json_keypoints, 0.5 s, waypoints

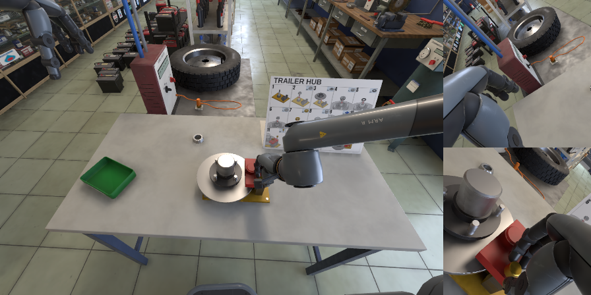R 437 -146 969, -2 1 -100, 99 13 -2, 20, tips 17 28 123, 25 64 124, 6 65 124, -14 43 57. L 529 295 1317, 0 0 -100, -100 0 0, 96, tips 17 13 122, 29 -106 123, 6 -107 125, -18 -107 121. Head -2 49. Camera 128 -4 1480, 66 -2 -75, -4 -100 0
{"right": {"points": [439.6, -147.7, 1088.5, 417.2, -148.9, 968.9, 457.0, -143.5, 968.2], "thumb": [16.8, 28.0, 122.9], "index": [25.1, 64.2, 123.9], "middle": [5.6, 65.1, 124.1], "ring": [-13.6, 43.1, 56.8]}, "left": {"points": [528.6, 295.2, 1436.6, 470.5, 295.3, 1316.6, 586.5, 295.4, 1316.5], "thumb": [16.9, 12.7, 121.9], "index": [29.1, -106.0, 123.5], "middle": [5.6, -106.9, 124.6], "ring": [-18.0, -107.0, 121.0]}, "head": [-0.037, 0.851]}

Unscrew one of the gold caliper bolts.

{"right": {"points": [441.9, -146.7, 1091.0, 427.8, -128.2, 971.4, 452.4, -162.5, 970.7], "thumb": [17.0, 27.5, 123.0], "index": [25.0, 65.2, 123.9], "middle": [5.6, 66.2, 124.1], "ring": [-13.6, 41.0, 63.2]}, "left": {"points": [529.0, 296.6, 1436.1, 470.8, 296.5, 1316.1, 586.8, 296.8, 1316.0]}}
